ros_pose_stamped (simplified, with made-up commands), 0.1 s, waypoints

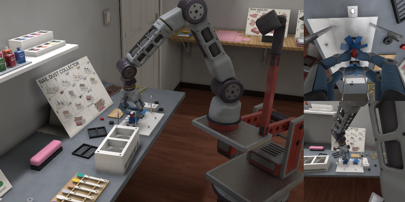R 718 -225 849, -21 -14 -97, 55 -84 0, 12, tips 18 -14 131, 18 14 131, -18 5 130, -18 -7 130. Base. Camera 1489 954 1530, -55 -73 -40, -80 60 0
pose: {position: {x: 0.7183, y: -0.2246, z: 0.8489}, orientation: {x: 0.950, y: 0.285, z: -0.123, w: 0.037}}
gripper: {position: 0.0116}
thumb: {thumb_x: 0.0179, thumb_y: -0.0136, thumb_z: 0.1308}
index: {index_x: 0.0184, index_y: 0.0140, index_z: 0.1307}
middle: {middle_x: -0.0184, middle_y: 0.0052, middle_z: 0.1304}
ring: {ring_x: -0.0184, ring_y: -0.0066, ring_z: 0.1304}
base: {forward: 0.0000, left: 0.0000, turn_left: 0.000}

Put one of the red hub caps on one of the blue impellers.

pose: {position: {x: 0.7184, y: -0.2248, z: 0.8420}, orientation: {x: 0.949, y: 0.287, z: -0.129, w: 0.037}}
gripper: {position: 0.0000}
thumb: {thumb_x: 0.0180, thumb_y: -0.0098, thumb_z: 0.1288}
index: {index_x: 0.0184, index_y: 0.0083, index_z: 0.1283}
middle: {middle_x: -0.0184, middle_y: -0.0003, middle_z: 0.1276}
ring: {ring_x: -0.0184, ring_y: -0.0010, ring_z: 0.1276}
base: {forward: -0.0007, left: -0.0001, turn_left: 0.000}
